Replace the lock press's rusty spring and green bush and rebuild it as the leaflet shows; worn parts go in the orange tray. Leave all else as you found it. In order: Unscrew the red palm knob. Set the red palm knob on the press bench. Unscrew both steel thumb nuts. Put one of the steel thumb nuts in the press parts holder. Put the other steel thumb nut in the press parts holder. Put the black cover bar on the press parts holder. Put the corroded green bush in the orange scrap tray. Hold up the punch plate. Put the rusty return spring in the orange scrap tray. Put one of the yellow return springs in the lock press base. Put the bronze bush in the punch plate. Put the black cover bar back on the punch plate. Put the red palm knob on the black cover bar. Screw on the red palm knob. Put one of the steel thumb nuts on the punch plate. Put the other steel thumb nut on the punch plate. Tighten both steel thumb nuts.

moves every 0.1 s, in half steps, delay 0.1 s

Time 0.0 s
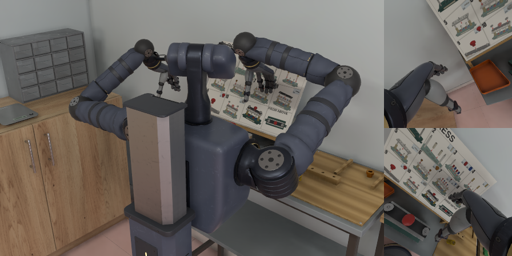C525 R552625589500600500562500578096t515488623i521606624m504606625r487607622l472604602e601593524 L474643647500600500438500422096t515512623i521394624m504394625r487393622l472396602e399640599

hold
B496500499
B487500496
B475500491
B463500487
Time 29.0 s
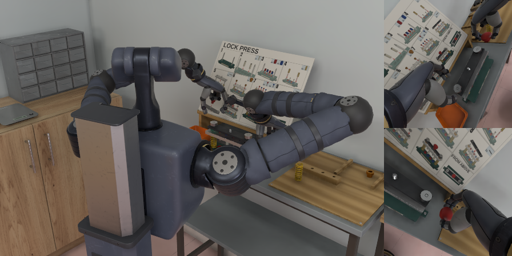C525 R560665566499600500570500572031t516523624i524568625m507569625r490543556l478541551e597602488 L518647608499600500403499478050t515486624i524421625m506421625r490460566l478461559e417620609

R506564492500532500500
R503554497499524498500 L500500500
R502544499499516498500
R500532500500510500500
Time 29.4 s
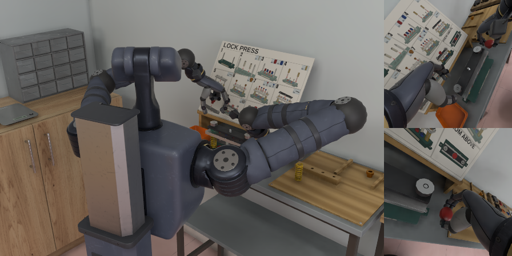C525 R562679564500600501584500554031t516523624i524568625m507569625r490543556l478541551e596606496 L518647608499600500403499477050t515486624i524421625m506421625r490460566l478461559e417620609

R499520498
hold
R500502500
hold
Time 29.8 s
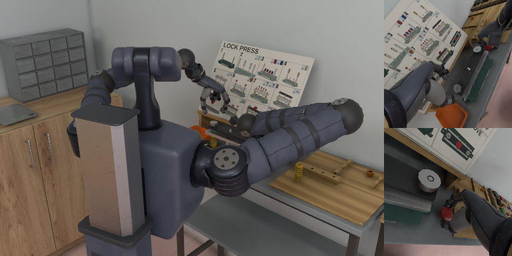C525 R562684564500600500586500551031t516523624i524568625m507569625r490543556l478541551e596608499 L518647608499600500403499478050t515486624i524421625m506421625r490460566l478461559e417620609

hold
Rt501517496i498492498m499492498 L500508500
Rt500506499i499497499m500497499 L500518500
Rt500499500i500501500m500501500 L500532500e490508501
R500498500t500498500i501502500m501502500 L500540500499502498500
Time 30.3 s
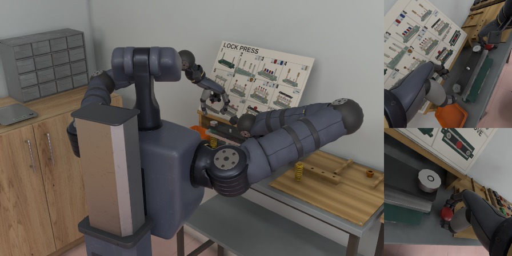C525 R562684564500600501586500551031t516522624i524569625m506569625r490543556l478541551e596608499 L518648608499600500403499478050t515486624i524421625m506421625r490460566l478461559e417621610

R500488500t500497500i500503500m500503500 L498540501
R500476500500498500500t500496500i500504500m500504500 L498534501
R498460501500488500500t500493500i500509500m500508500r500499502l500499502 L500526500
R496446501500478500500t499495500i500507500m500507500r500498506l500498505e501476462 L499518498
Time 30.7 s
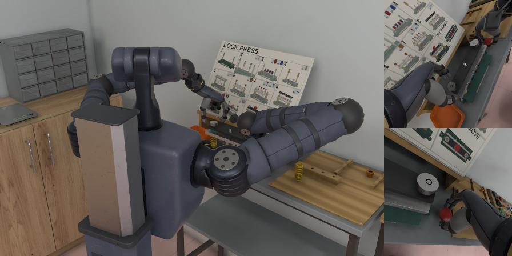C525 R562681564500600501586500551038t516519624i524572625m507572625r490543556l478541551e596607498 L518657608500600500402500478050t515486624i524421625m506421625r490460566l478461559e416624610

R493436504500470500500r500499504l500499504 L499508498
R488430510500464500500t499500500r500499503
R484430515500462500500r500500502l501500502
R479432521500464500500i499500500
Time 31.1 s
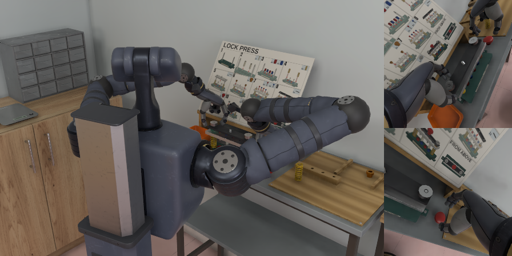C525 R561668565500600501573500568050t515514624i524579625m507579625r490541561l478540556e597603490 L518659608500600500402500478050t515486624i524421625m506421625r490460566l478461559e415625610

R474436526500464500500r500500502
R468442532500464500500r500500502l500500502
R464458535500468500500r500500502e488478516
R463476536500472500500r500500502l500500502
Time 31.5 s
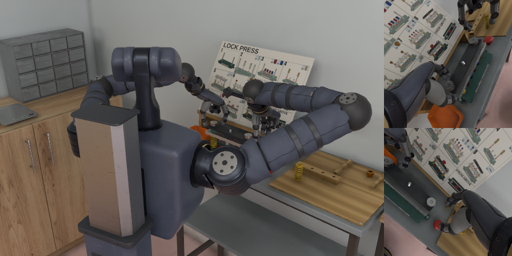C525 R555654571500600500552500586050t515514624i523579625m507579625r490541563l479540557e595599488 L518659608500600500402500478050t515486624i524421625m506421625r490460566l478461559e415625610

R464496533500474500500
R469512530501476502500r500499501
R481526520501482502500r500499501
R492534509500488500500
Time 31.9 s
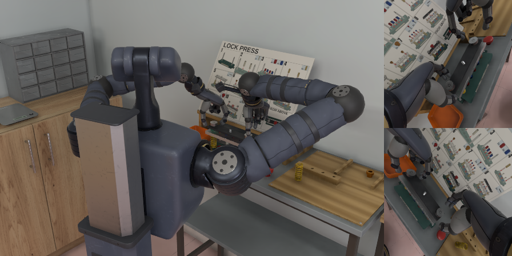C525 R547652578500600500534500594050t515514624i523579625m507579625r490541565l478539559e593598494 L518659608500600500402500478050t515486624i524421625m506421625r490460566l478461559e415625610

R498532501
R500522500
hold
R499502498
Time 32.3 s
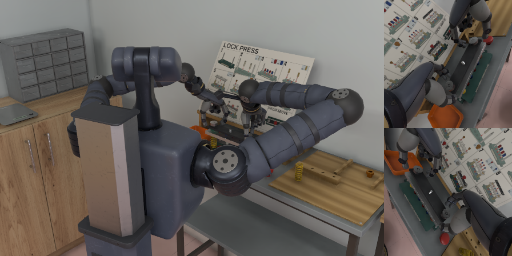C525 R546658579500600500528500596049t515514624i523579625m507579625r490540566l478539559e594600496 L518659608500600500402500478050t515486624i524421625m506421625r490460566l478461559e415625610

R499500498
hold
R501500496 L498500499
R502498479 L482500487
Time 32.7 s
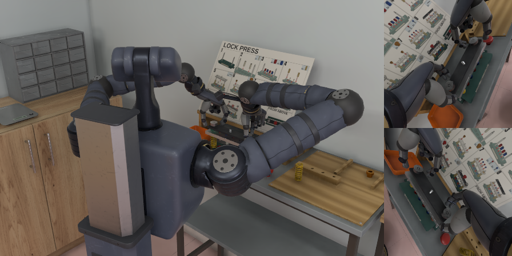C525 R546659579500600500529500596049t515514624i523579625m507579625r490540566l478539559e594601496 L518659608500600500402500478050t515486624i524421625m506421625r490460566l478461559e415625610

R500496463 L465498481502498499500
R477496471502498499500e497490490 L464496504
R455498490e483478521 L469496528i501509500
R451500496i500493500 L472500533i500506500
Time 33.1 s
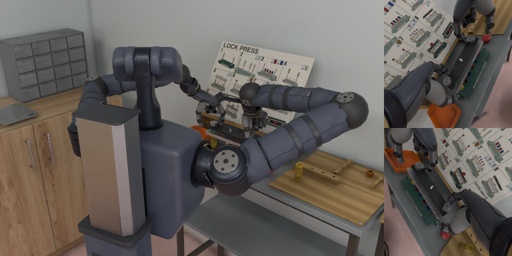C525 R546658575500600501529499596054t515514624i524585626m506582626r490540566l478539559e595600493 L513659607500600501403501477054t515486624i524417625m506417626r490460566l478461559e410625610

R461500488i500493500m501491499 L471500523i498510500
R482500474498500501500i500499500m500487498 L471500500i498512500
R500500465m499486498 L473498479i499512500
R518500461m498485498 L481498462i500509499
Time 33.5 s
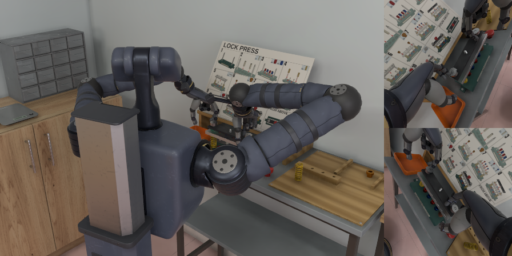C525 R538658573500600501528499596053t515514624i524578626m508588626r490540566l478539559e593598496 L508659612501600501403501477052t515486624i523418626m506421625r490460566l478461559e405626609

R537500464i500501500m497486498 L492500450i501506499
R556502471m497492498 L506500448i501500500
R556504486m498500500 L518500449i501495501e520488503
R540502509m499505501 L529504464i500494501m502496501e533486505
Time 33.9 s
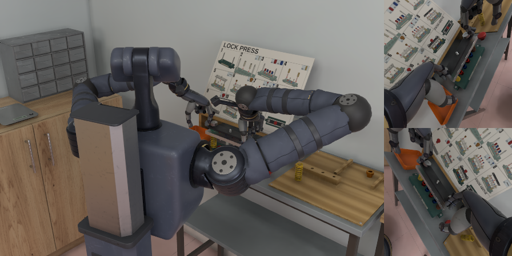C525 R544658566500600501528499596046t515514624i524579626m506572624r490540566l478539559e597602486 L505658603501600501403501477045t515486624i523427625m505425625r490460566l478461559e403626608

R521500529m500507502 L537504491i500495500m502493501
R502500537m501506501 L532502516m501494501
R489500534 L521502529
R473498529i502505500 L507502538m499496501
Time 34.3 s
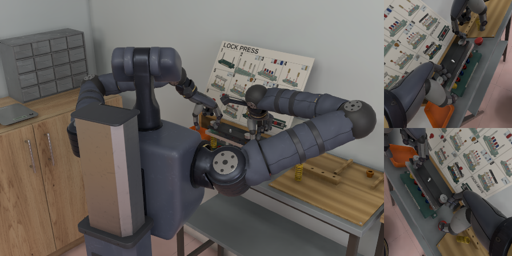C525 R550658569500600500529500596046t515515624i522575625m506578625r490540566l478539559e597603486 L512658599500600501402500478049t515486624i524421625m507422625r490460566l478461559e410624609

R459498522i503506500e482476539 L496502545m499498500
R445500518i505505500 L483502549m498502500
R442498508i505496500 L475500543
R455498494i502494500 L473498529m498503500
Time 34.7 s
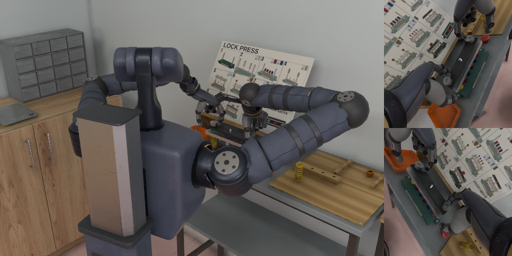C525 R545658575500600500530500595054t515515624i524586625m505582625r490540566l478539559e594599493 L513659607500600500402500478054t515486624i525417625m507417626r490460566l478461559e410626610

R470500484i499497500m501491499 L475498514i498509500m499502499
R488500472m500489499 L476498495i499511500
R502500464m499488499 L475498478i500511500
R518500461m498486498 L481498462i501510499m501501500
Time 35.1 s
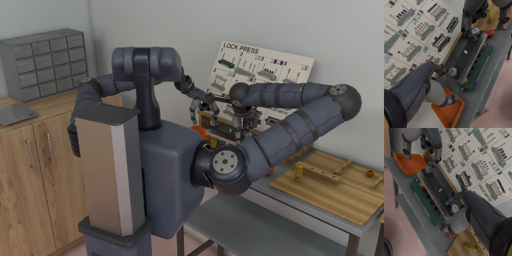C525 R538658573500600500528500596054t515514624i524580625m508587626r490540566l478539559e593598496 L508659612501600500403501477053t515486624i523416625m506420625r490460566l478461559e405626609

R536500460m497487498 L492498450
R557502467m495490498 L507498446i501501500e502488499
R560504483m498498500 L518500449499502502500i500496500
R540502509m499504501 L529504464i500495501m501495502
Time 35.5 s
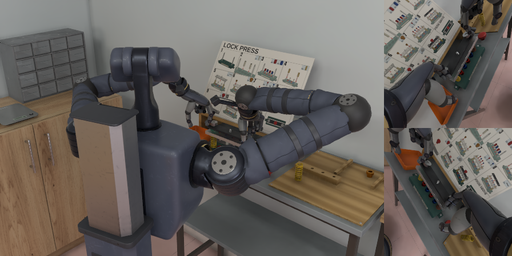C525 R544658566500600501528499596046t515514624i524580625m506573624r490540566l478539559e597602486 L505658603501600501403501476045t515486624i524426625m505426624r490460566l478461559e403625608

R521500529m501507501e498496509 L535506492m501493502
R500500537m501507501 L530504516m500494501
R487500533 L520502527i500499500m500495501
R472500527 L507500538m499495501
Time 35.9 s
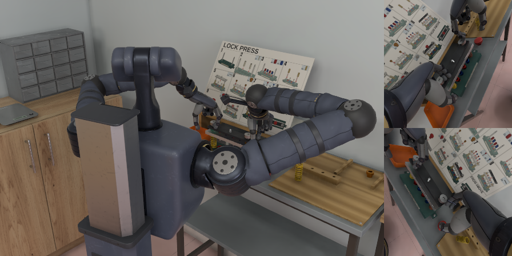C525 R550658570500600500529500596047t515515624i523576625m506578625r490540566l478539559e597603485 L512658599500600500402500478049t515486624i524421626m507422625r490460566l478461559e410624609

R459500524i502504501 L495500547
R445500520i504503501 L483500549
R442500508i505495500 L476498540m499503499
R456498492i502494500 L475498528m499504499
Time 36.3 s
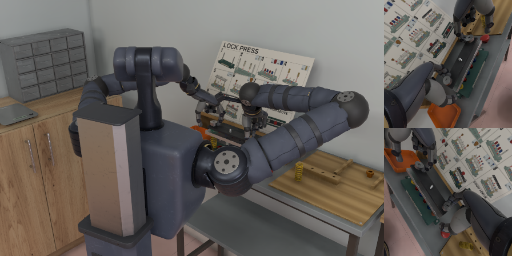C525 R545658575500600500530500596054t515515624i523585626m506583625r490540566l478539559e594600494 L513659607500600500402500479055t515486624i525416626m507416626r490460566l478461559e410625610

R472500481i500498500m501491500 L475498514i498510500m500503499
R486500473i499499500m500489499 L474498497i499512500
R500500465m499487499 L474498481i499512499
R518500461m498487498e513506459 L479498462i501511499m500501500
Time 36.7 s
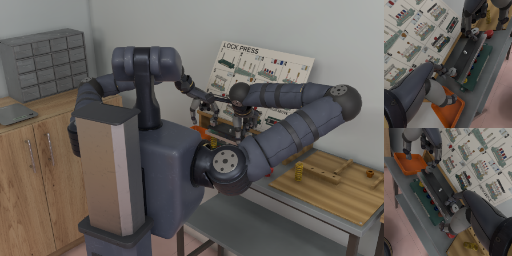C525 R538658573500600500528500596054t515514624i524580626m508587626r490540566l478539559e593598496 L508659612500600500403500477053t515486624i523416626m506420625r490460566l478461559e406626609

R535500463m497487498 L490496451
R555502467m495491498 L507498446i501500500
R561504482 L520502448i500496501e513486502
R544502508m499503501 L530504466i500495501
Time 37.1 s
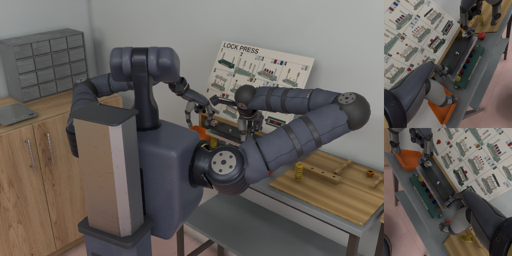C525 R544658566500600501528499596046t515514624i524579626m507572624r490540566l478539559e596601486 L505658603500600501403501477045t515486624i523426625m505425624r490460566l478461559e403626608

R521500529m500506501 L536504494m502493502
R500500537m501507501 L532504516i500498500m501493501
R487500533 L521504529
R472500527 L507500538m499494501
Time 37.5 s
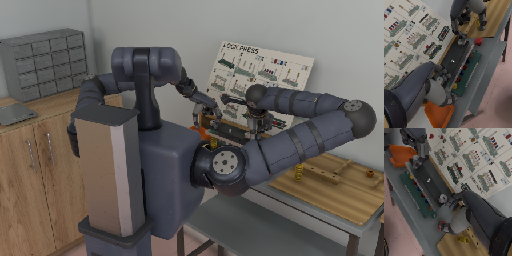C525 R550658570500600500529500596047t515515624i523575625m506577625r490540566l478539559e597603485 L512658599500600500402500478049t515486624i523422626m508423625r490460566l478461559e410624609

R457500525i502506500 L494500545m499496501
R445498520e481476541 L483502549m498501500
R444498508e481476535 L479500542499498498500m498503499
R464498498i503494500 L484498523m499504499
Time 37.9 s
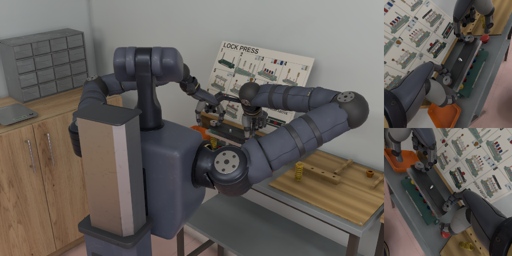C525 R545658575500600500530500596054t515515624i523585625m506583625r490540566l478539559e594600494 L513658607500600500402500479055t515486624i525416626m507416626r490460566l478461559e410625610

Ri501497500m501491499 L492498507i498510500m500503500
R498500494i500498500m500490499 L498498499i499511500m500503500
Rm500489499 Li499512499
R496500493m499488499 L495498497i500512499m500501500
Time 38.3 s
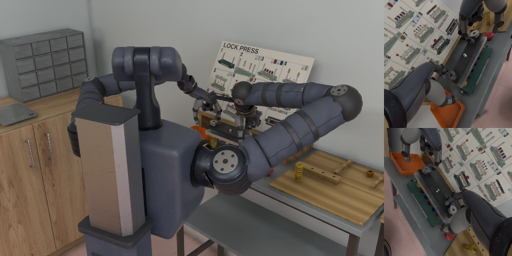C525 R541658575500600500528500596053t515514624i525579625m507586626r490540566l478539559e593598496 L511658611500600500403500477054t515486624i523415626m506420625r490460566l478461559e408626609

R488500487m499487499 L486498502i500513499
R482500480m499486498 L478498502
R488500472m499485498 L472498491i500513499
R502500464m498485497 L472498477
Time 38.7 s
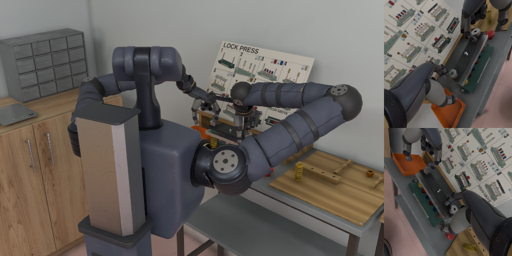C525 R539658574500600501528500596052t515514624i524579625m508584626r490540566l478539559e593598497 L509658612500600500403500477050t515486624i523420625m506421625r490460566l478461559e407626609

R520500461m498489497 L481496464
R537500462 L493498454i501499500
R549502473m498500500 L504500451i501493501
R550502486m499504502 L514502448i500492501
